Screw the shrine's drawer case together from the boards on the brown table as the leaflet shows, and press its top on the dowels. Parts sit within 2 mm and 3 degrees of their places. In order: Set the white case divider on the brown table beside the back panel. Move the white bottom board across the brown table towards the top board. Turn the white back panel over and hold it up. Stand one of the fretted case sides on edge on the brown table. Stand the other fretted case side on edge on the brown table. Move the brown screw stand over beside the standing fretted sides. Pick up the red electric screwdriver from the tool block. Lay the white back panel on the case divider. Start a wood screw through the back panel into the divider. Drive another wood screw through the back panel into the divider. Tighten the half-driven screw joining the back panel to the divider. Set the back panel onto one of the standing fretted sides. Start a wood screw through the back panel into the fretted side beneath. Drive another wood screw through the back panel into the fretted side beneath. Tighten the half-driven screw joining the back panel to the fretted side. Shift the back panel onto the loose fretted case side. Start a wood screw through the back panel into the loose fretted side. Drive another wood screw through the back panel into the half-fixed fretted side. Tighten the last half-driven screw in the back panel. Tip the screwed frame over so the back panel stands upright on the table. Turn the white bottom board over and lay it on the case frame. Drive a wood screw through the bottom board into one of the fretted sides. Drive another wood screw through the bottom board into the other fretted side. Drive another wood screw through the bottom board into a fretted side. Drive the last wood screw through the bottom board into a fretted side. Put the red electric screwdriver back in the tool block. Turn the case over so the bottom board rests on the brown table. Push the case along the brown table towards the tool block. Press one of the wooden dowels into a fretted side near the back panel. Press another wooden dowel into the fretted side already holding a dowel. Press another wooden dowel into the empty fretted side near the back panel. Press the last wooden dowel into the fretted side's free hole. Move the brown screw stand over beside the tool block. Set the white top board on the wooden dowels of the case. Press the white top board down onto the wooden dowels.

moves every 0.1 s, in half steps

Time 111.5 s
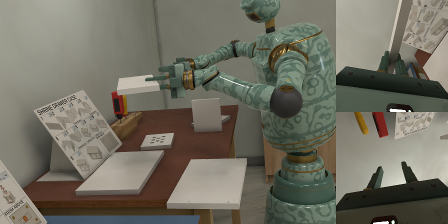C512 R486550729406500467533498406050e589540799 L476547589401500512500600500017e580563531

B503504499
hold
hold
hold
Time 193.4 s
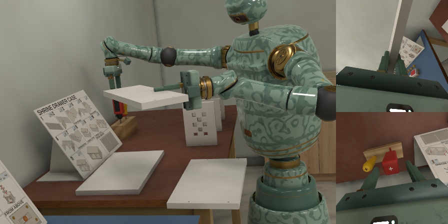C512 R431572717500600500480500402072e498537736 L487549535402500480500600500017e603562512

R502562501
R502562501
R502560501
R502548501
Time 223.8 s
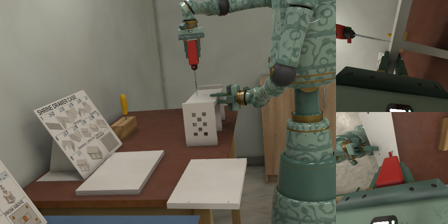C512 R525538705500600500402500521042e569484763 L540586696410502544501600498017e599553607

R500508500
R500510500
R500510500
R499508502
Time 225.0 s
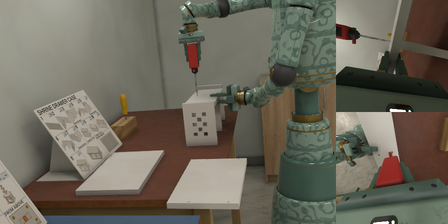C512 R525542705500600500402500521042e569486763 L540586695410502544501600498017e599553607

hold
R500500500
R500506500
R500512500
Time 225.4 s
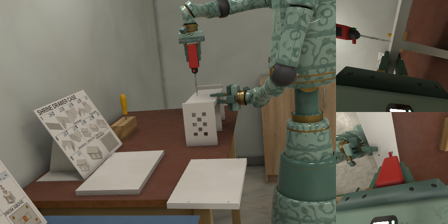C512 R525542705500600500402500521042e569486763 L540586695410502544501600499017e599553607

R500518500500500500500
R500522500
R500524503 L501516498494500495500
R500526503
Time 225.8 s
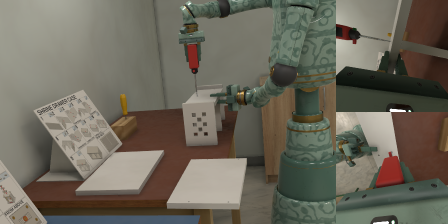C512 R525542705499600501402499520042e569487763 L540586695410502544501600498017e599553607

hold
R500528503
hold
hold
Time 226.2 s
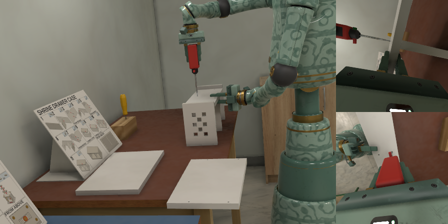C512 R526542705500600501402500520042e569487763 L540586695410502544501600499017e599553607

R499526502
hold
hold
hold
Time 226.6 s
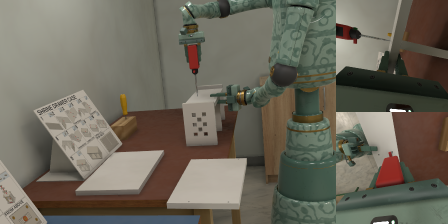C512 R526543705500600501402500520042e569487762 L540586695410502544501600499017e599553607

hold
hold
hold
R499508502
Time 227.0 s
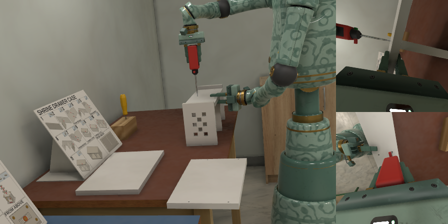C512 R526543705500600501402500520042e569487762 L540586695410502544501600499017e599553607

R497492503
R501468511
R504448527
R511454562
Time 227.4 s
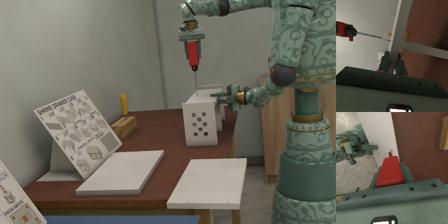C512 R526538708500600500402500521042e570484766 L540586695410502544501600499017e599553607

R518472594
R521488615
R523496624
R525500629 L500516497
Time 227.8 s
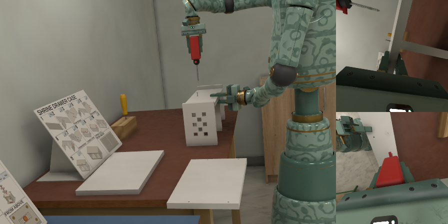C512 R530534730499600500402499521042e581482781 L540586696410502544501600498017e599553607

R523498630
R523498630
R525502629
R524512620
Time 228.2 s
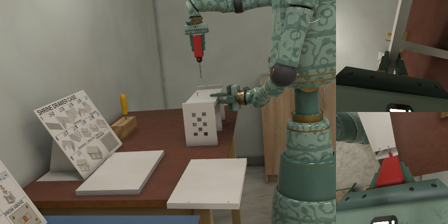C512 R535534757499600500402499520042e597483795 L540586696410502544501600498017e599553607

R520526609
R516556590
R513584571
R510604559
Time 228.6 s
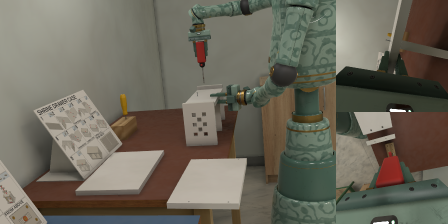C512 R539546776500600500402500521042e607488800 L540586696410502544501600498017e599553607

R508610552
R509604542
R507590529500498500500
R504564514
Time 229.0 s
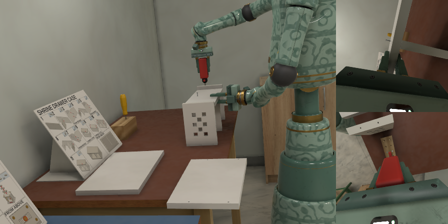C512 R541567785500600500402500520042e610496799 L540586696410502544501600498017e599553607

R500538503
R498516499
hold
hold
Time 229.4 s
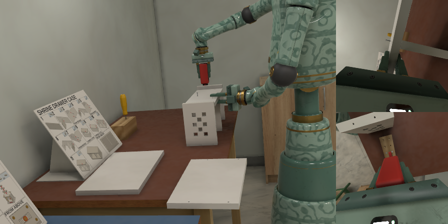C512 R541573786500600500402500520042e609498798 L540586696410502544501600498017e599553607

hold
R498506499
R497516497
R497520497
R498516499
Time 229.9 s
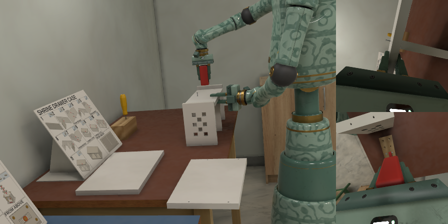C512 R540576786500600500402500520042e608499798 L540586696410502544501600498017e599553607

R500508500
R500502500
hold
hold
R497500500
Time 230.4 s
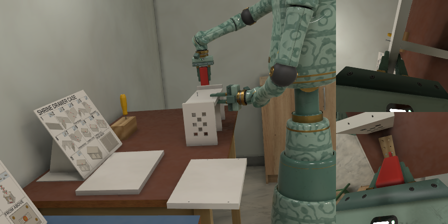C512 R540577786500600500402500520042e608500797 L540586696410502544501600498017e599553607

R497502500
R500504500
R500506500
R500506500
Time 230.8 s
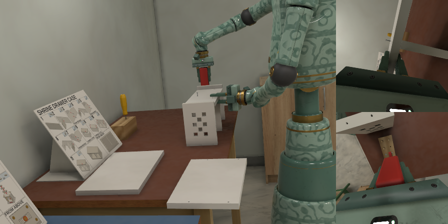C512 R540578786500600500402500520042e608500797 L540586696410502544501600499017e599553607

R500504500
R500504500
hold
hold
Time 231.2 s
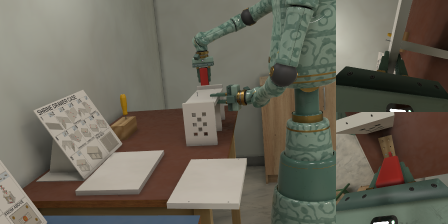C512 R540578786500600500402500520042e608500797 L540586696410502544501600499017e599553607

hold
hold
R497492500
R500476500
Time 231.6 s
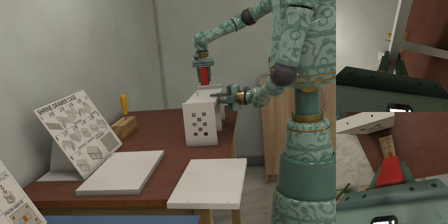C512 R540578785500600500402500520042e608500797 L540586696410502544501600499017e599553607

R497446500
R498422499
R498404490
R499394483
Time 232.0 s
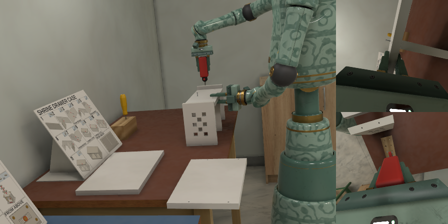C512 R541561784499600500402499520042e610494800 L540586696410502544501600498017e599553607

R496384473
R497378466
R498376462
R498382456
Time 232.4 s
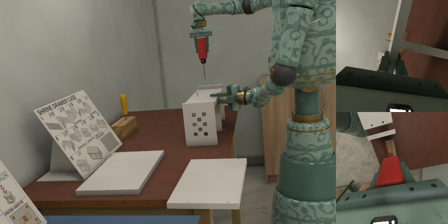C512 R541536777499600500402499520042e610486801 L540586696410502544501600498017e599553607

R498406438
R499434418
R500464395
R499484378
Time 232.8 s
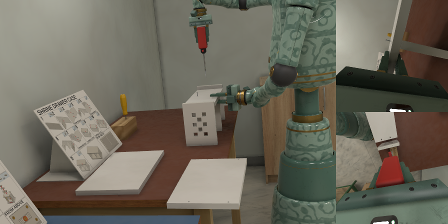C512 R541524759500600501402500520042e603480798 L540586696410502544501600498017e599553607

R499496371
R501498369
R501498369
R502496371
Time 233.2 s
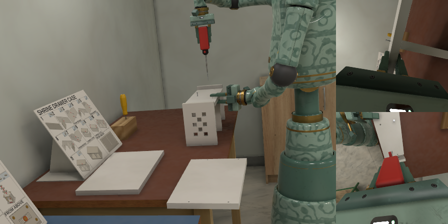C512 R542524732500600501402500520042e589478789 L540586696410502544501600498017e599553607

R502498371499502502500
R502504374
R501520391
R502538415
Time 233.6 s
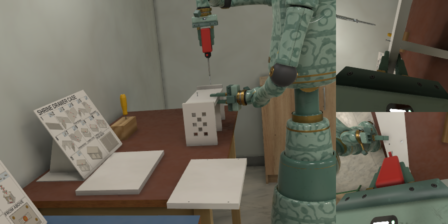C512 R542528707500600501402500521042e575476774 L540586695410502544501600499017e599553607

R500544448
R501538474
R499522492
hold
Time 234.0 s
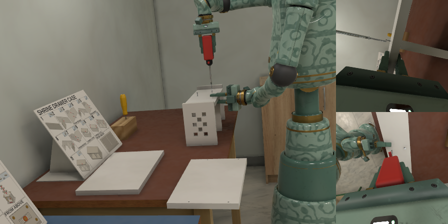C512 R543534702500600500402500521042e571481768 L540586696410502544501600498017e599553607

hold
hold
hold
hold
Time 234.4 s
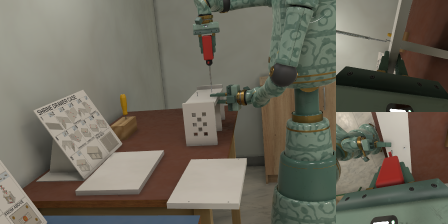C512 R542534702500600500402500521042e571481768 L540586696410502544501600499017e599553607

R497500503
hold
hold
hold
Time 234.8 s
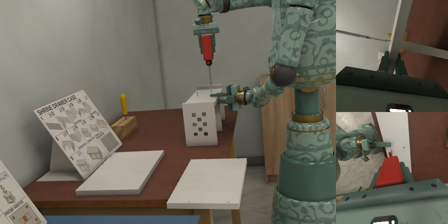C512 R542534702500600500402500521042e571481768 L540586696410502544501600499017e599553607

R500500500
R501504498
R504508498
R504510498
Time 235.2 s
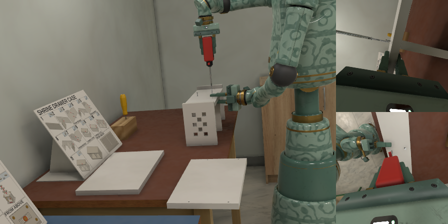C512 R543536702500600500402500521042e571482768 L540586696410502544501600499017e599553607

R500510500
R499508502
R500508500
R500510500
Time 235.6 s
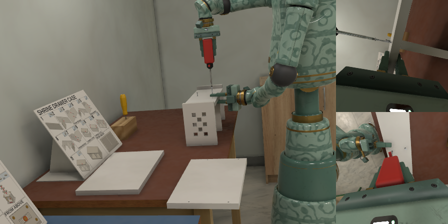C512 R543538702500600500402500521042e571483768 L540586696410502544501600499017e599553607

R500510500
R499508502
R499508502
R500510500
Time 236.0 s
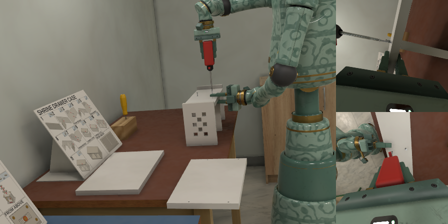C512 R543541702500600500402500521042e571485768 L540586696410502544501600499017e599553607

R500510500
R500508500
R499508502
R499498502
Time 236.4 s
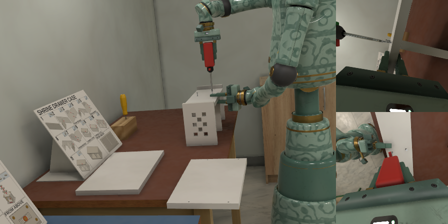C512 R543542702499600500402500521042e572486768 L540586696410502544501600499017e599553607

hold
hold
hold
hold
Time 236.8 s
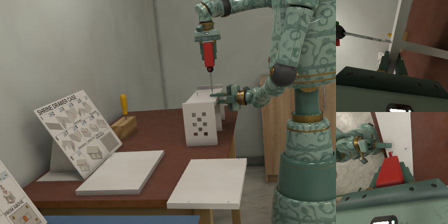C512 R543542702500600500402500521042e572486768 L540586696410502544501600499017e599553607

hold
R500500500
R502506501
R500512503
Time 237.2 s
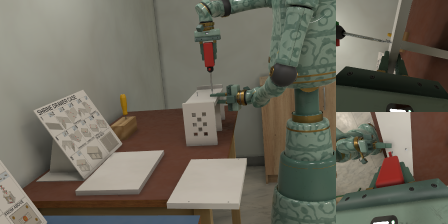C512 R543542702499600500402499521042e572486768 L540586696410502544501600499017e599553607

R502518504
R502524504
R503526505
R503528505500500497500
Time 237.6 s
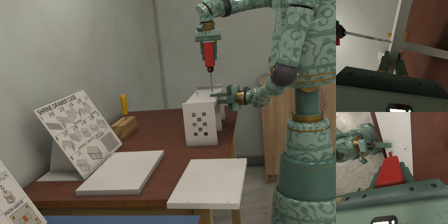C512 R543542702498600500402498520042e572486769 L540586695410502544501600499017e599553607

R502530504
hold
R502530504
hold
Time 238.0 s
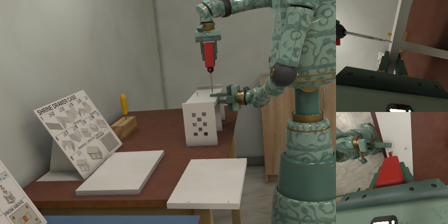C512 R543542702499600500402499520042e572486769 L540586695410502544501600499017e599553607

R502530504 L500518497
R500530503
R500530503
hold
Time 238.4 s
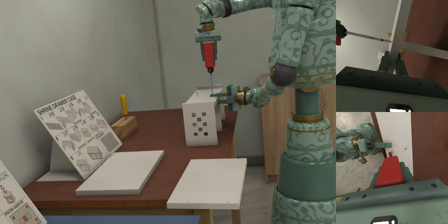C512 R543543702499600500402499520042e572487769 L540586695410501544501600499017e599553607

R502530504
R502530504
R502530504
R500530503
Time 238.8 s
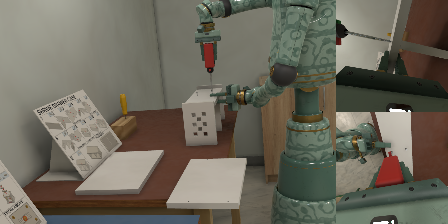C512 R543543702498600500402498519042e572487769 L540586695410501544501600499017e599553607

R500530503
R502532504
hold
hold
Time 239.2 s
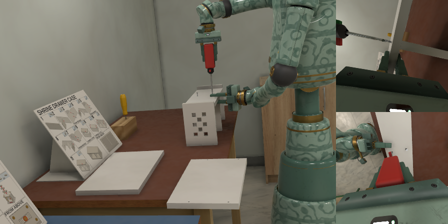C512 R543544702498600500402498519042e572487769 L540586695410501544501600499017e599553607

hold
R500530503
R500530503
hold
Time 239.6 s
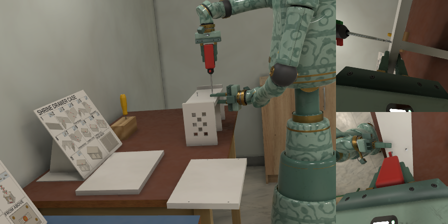C512 R543544702499600500402499519042e572488769 L540586695410501544501600499017e599553607

R502530504
hold
hold
hold
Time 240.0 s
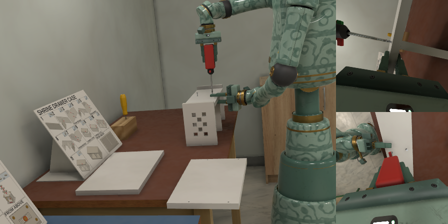C512 R543544702498600500402498519042e572488769 L540586695410501544501600499017e599553607

hold
R500528503
R502530504
R500530506
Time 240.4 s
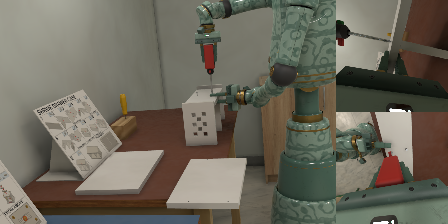C512 R543545702498600500402498519042e572488769 L540586695410501544501600499017e599553607

R500530506
R500530506
R500530506
R500532506
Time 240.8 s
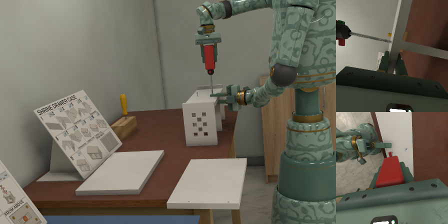C512 R543545702499600499402499519042e572488769 L540586695410501544501600499017e599553607

hold
hold
hold
R502530504
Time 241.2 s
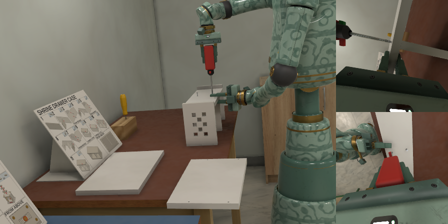C512 R543545702499600499402499519042e573489769 L540586695410502544501600499017e599553607

R502532504
hold
hold
R500532506
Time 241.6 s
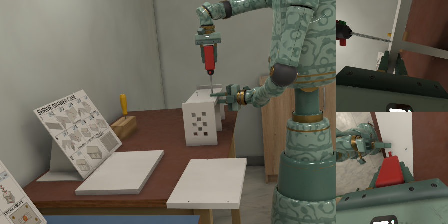C512 R543546702498600500402499519042e572489769 L540586695410501544501600499017e599553607

hold
hold
hold
R500532506
